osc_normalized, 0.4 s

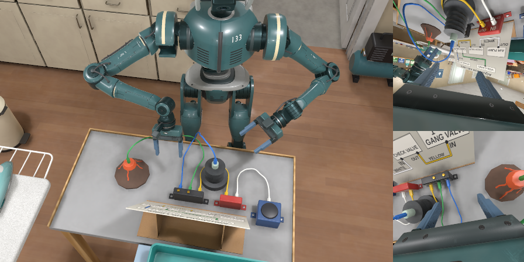R 423 -190 170, 40 4 -92, -12 -99 -9, 86. L 396 130 232, 51 -79 -34, 84 55 0, 87. Base. Camera 1208 -28 1393, -59 -4 -80, -5 100 -1

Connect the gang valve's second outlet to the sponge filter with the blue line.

[0.001, -0.001, 0.005, 0.004, 0.006, 0.001, -0.64, 0.001, 0.002, 0.000, 0.000, 0.000, 0.000, -0.64, 0.000, 0.000, 0.000]
